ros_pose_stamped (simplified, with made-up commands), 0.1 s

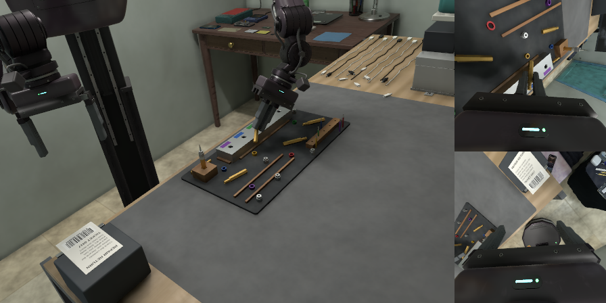R 460 -53 221, 16 7 -99, -16 -98 -10, 110. L 340 380 70, 11 -60 -79, -3 -80 60, 10. Base. Camera 1133 91 539, -82 20 -54, 31 94 -13
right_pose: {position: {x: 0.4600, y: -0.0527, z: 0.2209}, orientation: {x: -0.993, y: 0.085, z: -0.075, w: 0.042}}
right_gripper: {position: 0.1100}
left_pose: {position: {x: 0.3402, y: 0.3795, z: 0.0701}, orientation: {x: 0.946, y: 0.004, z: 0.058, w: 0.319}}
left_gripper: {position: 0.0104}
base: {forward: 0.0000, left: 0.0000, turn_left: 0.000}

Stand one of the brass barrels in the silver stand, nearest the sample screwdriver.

right_pose: {position: {x: 0.4599, y: -0.0527, z: 0.2210}, orientation: {x: -0.993, y: 0.085, z: -0.075, w: 0.042}}
left_pose: {position: {x: 0.3433, y: 0.3655, z: 0.0768}, orientation: {x: 0.945, y: 0.066, z: 0.011, w: 0.319}}
left_gripper: {position: 0.0000}
